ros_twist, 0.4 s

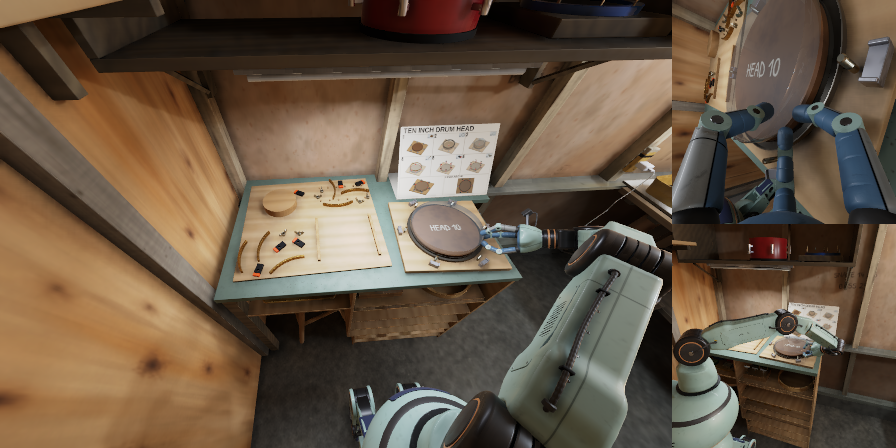R 478 -370 64, 47 72 -51, -29 -41 -86, 22, tips 0 -21 146, 15 10 145, -15 11 146. Base. Head -5 50. Camera 49 203 707, 64 -6 -77, -9 -100 0

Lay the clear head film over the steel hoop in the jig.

twist: {linear: {x: -0.003, y: -0.003, z: -0.015}, angular: {x: -0.02, y: 0.00, z: 0.00}}
gripper: {position: 0.008}
thumb: {thumb_x: 0.000, thumb_y: 0.000, thumb_z: 0.000}
index: {index_x: 0.000, index_y: 0.000, index_z: 0.000}
middle: {middle_x: 0.000, middle_y: 0.000, middle_z: 0.000}
cmd_vel: {linear: {x: 0.000, y: 0.000}, angular: {z: 0.000}}
head: {pan: 0.00, tilt: 0.00}
